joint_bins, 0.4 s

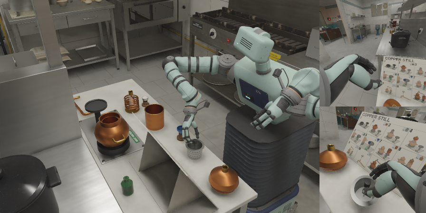R joints 99 60 -79 124 -144 54 -96, 515 6 96, -13 49 -86, 97 26 0, 36, tips 13 15 105, 18 64 106, 3 64 105. L joints 126 116 -66 123 120 -85 116, 499 314 380, 37 -53 -76, -82 -58 0, 27, tips 12 -20 104, 17 -59 105, 3 -60 105. Torso joints 94. Base. Camera 1125 823 927, -40 -74 -54, -87 49 -3

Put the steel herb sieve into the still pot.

125 125 127 127 122 129 131 112 128 129 128 128 127 128 128 127 128 128 128 128 128 128 128 128 86 128 128 128 128 128 128 128 128 128 128 128 128 128
